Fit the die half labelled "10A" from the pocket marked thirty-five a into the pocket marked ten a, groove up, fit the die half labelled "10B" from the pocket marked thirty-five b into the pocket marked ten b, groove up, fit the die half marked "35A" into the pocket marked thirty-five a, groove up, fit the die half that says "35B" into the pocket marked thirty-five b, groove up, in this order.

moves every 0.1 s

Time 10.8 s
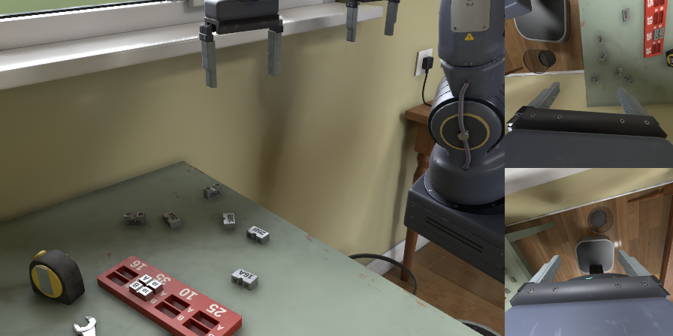C526 R568558536500600500584500554110e644490516 L497557449500600500416500446110e566485415

R501499500 L501499500500500500460
L499501496500502500460
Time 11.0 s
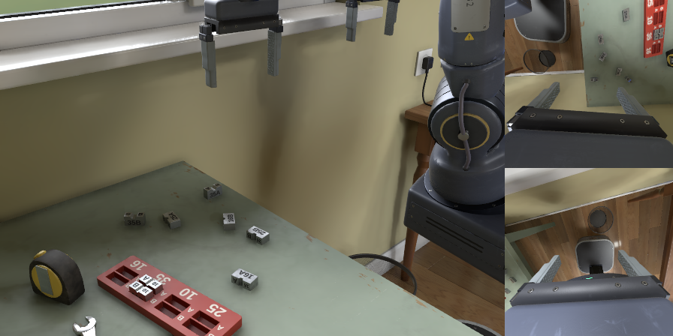C526 R568558536500600500584500554110e644490516 L496557449500600500416500446110e566485415

L496504489500505500460
R502500499 L491509480500509500500
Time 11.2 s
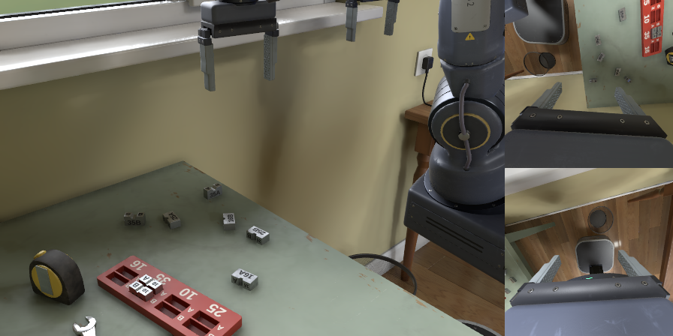C526 R568558536500600500584500554110e644490516 L495559446500600500413500450094e566485416

L486514471500513500460
L482519464500516500460
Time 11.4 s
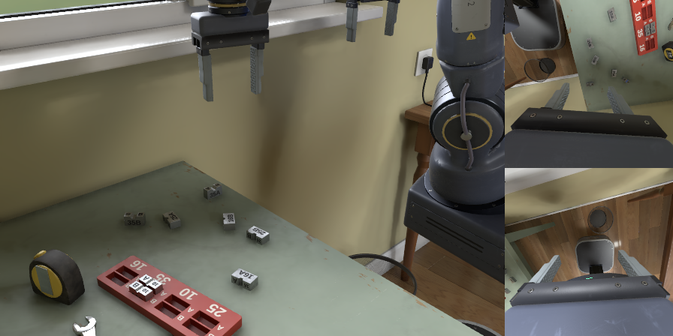C526 R568558535500600500584500554110e644490516 L491563439501600500408501460066e565485416

L480521461500518501471
L480522460500519501500
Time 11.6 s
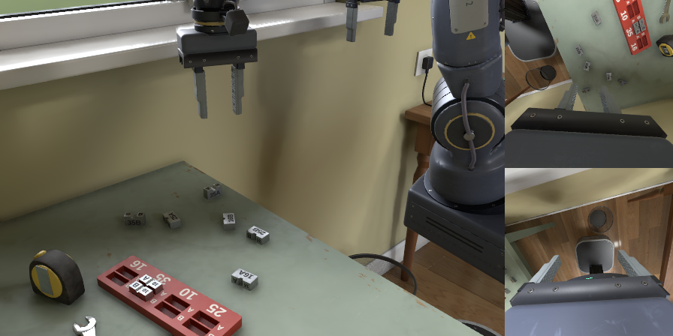C526 R568558535500600500584500554110e644490516 L487568430500600500404500473044e562486418

L480522461500519501500
L480523461500520501500
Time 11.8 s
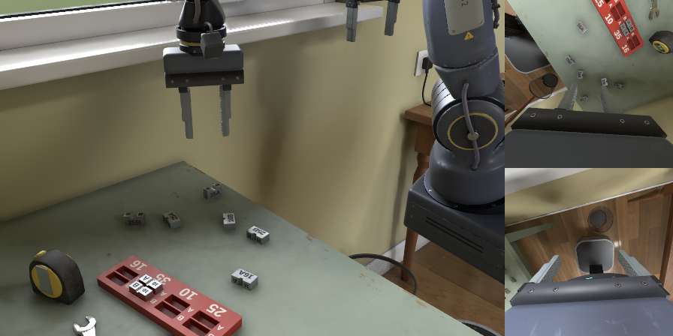C526 R568558535500600500584500554110e644490516 L482573422500600500401500487044e557487419

L481523462500520501500
L482524462500520500500
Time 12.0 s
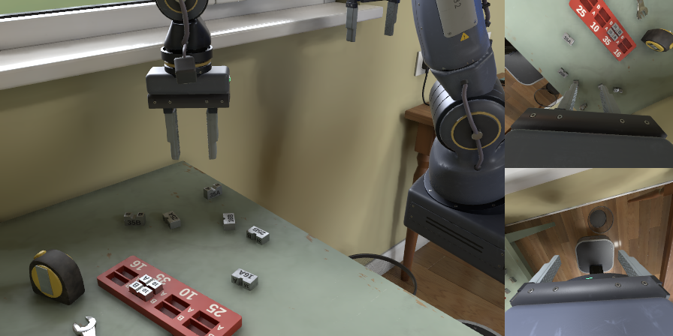C526 R568558536500600500584500554110e644490516 L478578413500600500400500503044e552489420

L482524465500519500500
L483525467500519501500
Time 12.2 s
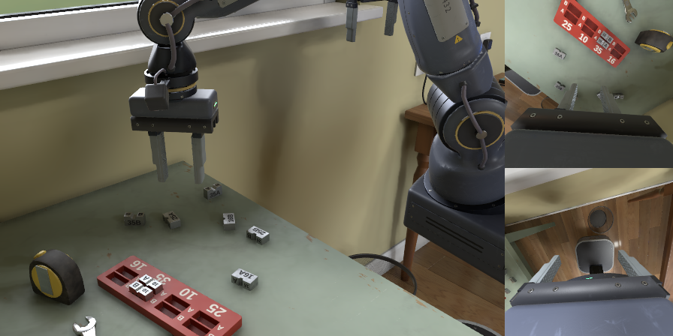C526 R568558535500600500584500554110e644490516 L473584406501600501401501517044e545493420

L484527468500519501500
L485528469499519501500
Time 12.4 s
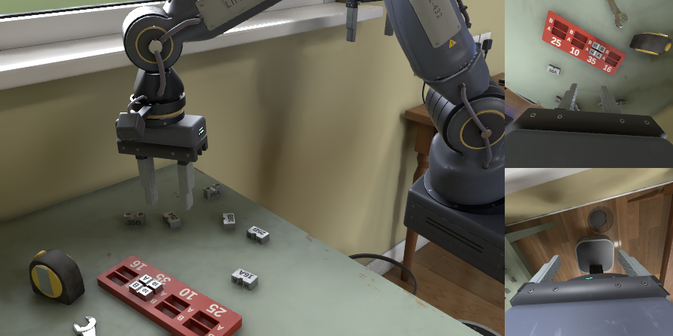C526 R568558535500600500584500554110e644490516 L470590399501600500405500531044e539497419

L486530472499519501500
L489531476500518501500
